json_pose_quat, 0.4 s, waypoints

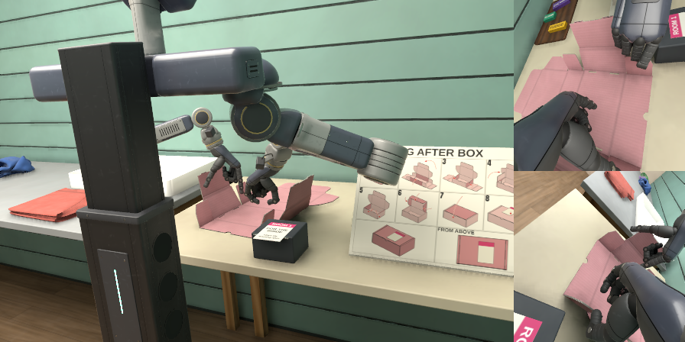R 352 -82 101, 13 -9 -99, 16 99 -7, 17, tips 17 25 107, 17 69 108, 6 43 74, -10 41 66, -22 39 59. L 420 92 124, -27 18 -95, -53 79 31, 72, tips 15 12 123, 15 -106 124, 6 -44 74, -10 -40 66, -21 -39 60. Base. Camera -767 -640 532, 86 44 -25, 43 -90 -8
{"right": {"position": [0.352, -0.082, 0.101], "rotation": [0.070, 0.076, 0.994, -0.040], "gripper": 0.017, "thumb": [0.017, 0.025, 0.107], "index": [0.017, 0.069, 0.108], "middle": [0.006, 0.043, 0.074], "ring": [-0.010, 0.041, 0.066], "little": [-0.022, 0.039, 0.059]}, "left": {"position": [0.420, 0.092, 0.124], "rotation": [0.102, 0.298, -0.940, -0.130], "gripper": 0.072, "thumb": [0.015, 0.012, 0.123], "index": [0.015, -0.106, 0.124], "middle": [0.006, -0.044, 0.074], "ring": [-0.010, -0.040, 0.066], "little": [-0.021, -0.039, 0.060]}, "base": [0.000, 0.000, 0.000]}

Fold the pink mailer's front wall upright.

{"right": {"position": [0.352, -0.082, 0.100], "rotation": [0.066, 0.077, 0.994, -0.039], "thumb": [0.017, 0.024, 0.107], "ring": [-0.010, 0.040, 0.066], "little": [-0.022, 0.039, 0.060]}, "left": {"position": [0.407, 0.072, 0.100], "rotation": [0.143, 0.442, -0.863, -0.196], "gripper": 0.071}}
